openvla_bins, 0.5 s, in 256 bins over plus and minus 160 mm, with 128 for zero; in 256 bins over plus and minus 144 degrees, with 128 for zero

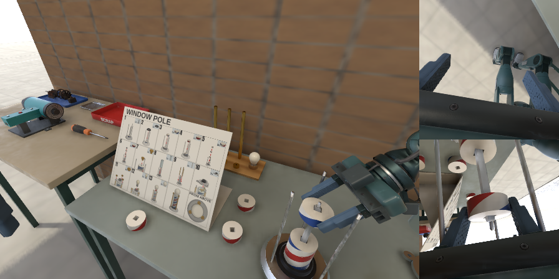R 212 142 394, -73 59 33, 4 53 -85, 58. L -347 128 276, 1 85 52, 99 -8 11, 110. Base. Head -8 32. Camera 545, 0 -85 -53

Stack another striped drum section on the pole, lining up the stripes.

128 167 152 128 127 129 130 128 128 128 128 128 128 255 128 128 128 128 128
